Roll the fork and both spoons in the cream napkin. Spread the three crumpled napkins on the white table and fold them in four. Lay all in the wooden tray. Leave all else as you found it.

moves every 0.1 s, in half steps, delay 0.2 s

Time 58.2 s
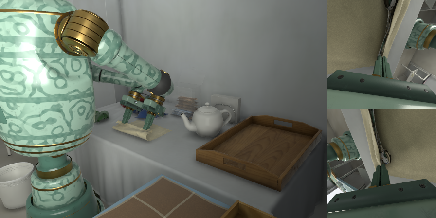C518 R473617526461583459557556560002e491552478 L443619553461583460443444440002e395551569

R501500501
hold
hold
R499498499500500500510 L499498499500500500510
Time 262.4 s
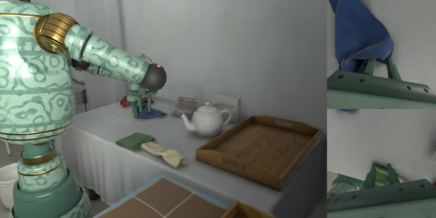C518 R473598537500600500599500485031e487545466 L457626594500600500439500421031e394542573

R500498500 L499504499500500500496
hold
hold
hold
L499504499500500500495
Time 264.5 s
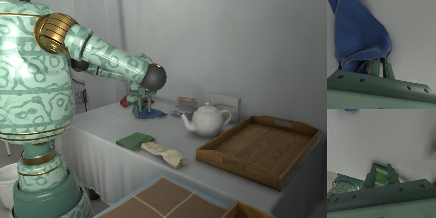C518 R473598537500600500599500485031e487545466 L457626593500600501439500421010e392543574

L496504499
hold
L496504499499500501495
hold
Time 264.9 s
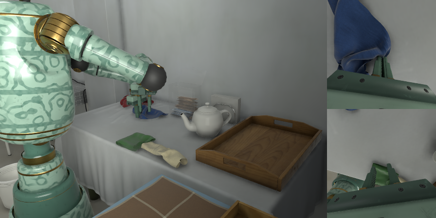C518 R473598537500600500599500485031e487545466 L456626593500600501439501421003e392544575

hold
hold
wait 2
L494492497500498500500
L489480495500496500500
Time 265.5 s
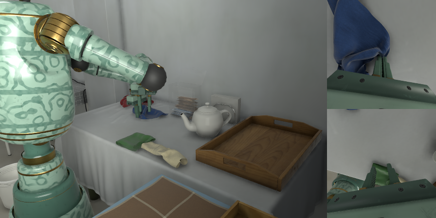C518 R473598537500600500599500485031e487545466 L456626593500600500439500421002e392543575

L484470493500496500500
L481468491499494499500
L474474486499490501500
L464480482499488501500
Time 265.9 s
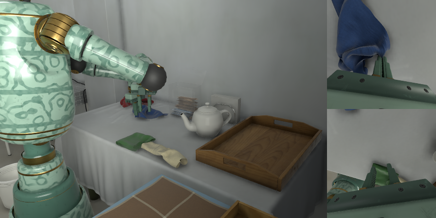C518 R473598537500600500599500485031e487545466 L454622592500600501441501420002e386546581

L451484476499484501500
L441486472499480501500
L437488467499476501500e440516537
L433492463499476501500
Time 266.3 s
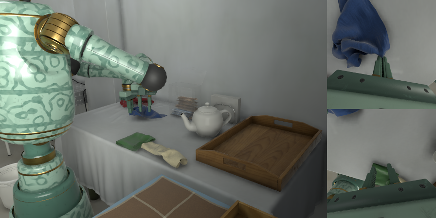C518 R473598537500600500599500485031e487545466 L446618588501600501449501414002e376551589

L434494465499478501500
L438496466499478501500
L443500464499480501500
L447502463499482501500
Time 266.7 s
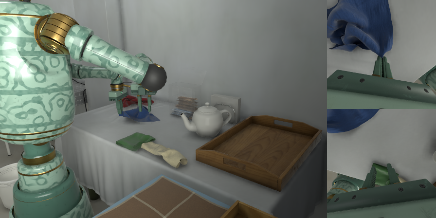C518 R473598537500600500599500485031e487545466 L432616581501600501464501407002e363554596

L447502463499480501500
L447502463499480501500
L447504463499482501500
L450504463499484501500
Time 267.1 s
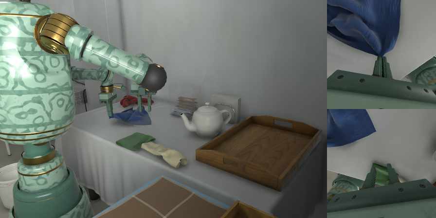C518 R473598537500600500599500485031e487545466 L421616573501600500478501402002e354556599

L454504467499486501500
L463504473499486501500
L473502479500490500500
L483502486501494501500
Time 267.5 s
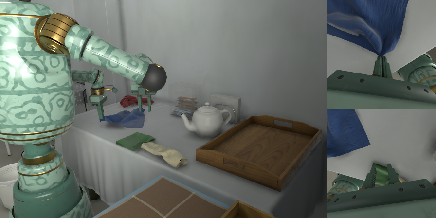C518 R473598537500600500599500485031e487545466 L411616566500600500490500401002e347558600

hold
L497500497
hold
hold
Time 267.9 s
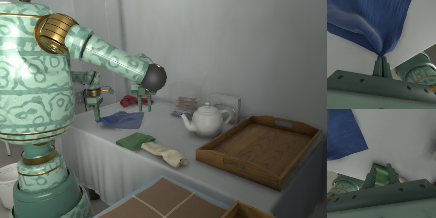C518 R473598537500600500599500485031e487545466 L408617563500600500493500400002e345559599

hold
R499500501500498500500
R497502503500494500500
R496504504500488500500
R493504507500484500500
R492506511500480500500
R492508511500474500500
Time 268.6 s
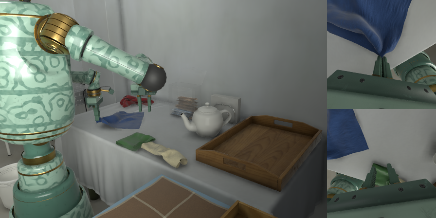C518 R473599538500600500599500489031e487545467 L408617563500600500493500400002e345559599

R490510513500470500500
R490510516501468499500
R489510517501466499500
R488510519500464500500
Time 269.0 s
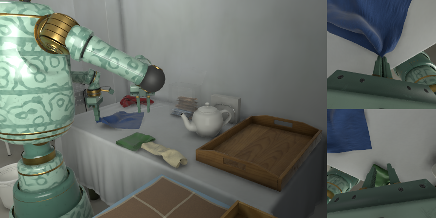C518 R471600540499600500600501508031e485547470 L408617563500600500493500400002e345559599

R486512517500464500500
R488512519500464500500
R489512517501462499500e483518515
R488512516501462499500
